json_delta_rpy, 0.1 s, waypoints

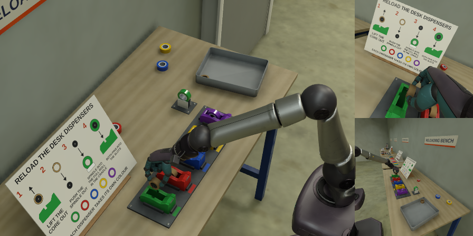R 565 317 99, 2 31 -95, 100 -1 2, 17, tips 15 25 124, 15 70 125, 6 45 63, -10 42 57, -22 41 51. Base. Camera -3 1179 1440, 35 -61 -72, -87 -50 0

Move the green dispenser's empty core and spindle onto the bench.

{"arm": {"position": {"x": 47.1, "y": -88.5, "z": 41.6}, "rotation": {"roll": 0.2, "pitch": 4.5, "yaw": 0.4}, "grip": 0.02, "thumb": {"thumb_x": 1.4, "thumb_y": 11.9, "thumb_z": -3.1}, "index": {"index_x": 1.9, "index_y": -11.0, "index_z": -2.0}, "middle": {"middle_x": 0.0, "middle_y": 0.0, "middle_z": -0.1}, "ring": {"ring_x": -0.9, "ring_y": 0.7, "ring_z": -0.7}, "little": {"little_x": 0.3, "little_y": 0.1, "little_z": -0.2}}, "base": {"forward": 0.2, "left": 0.3, "turn_left": 0.0}}
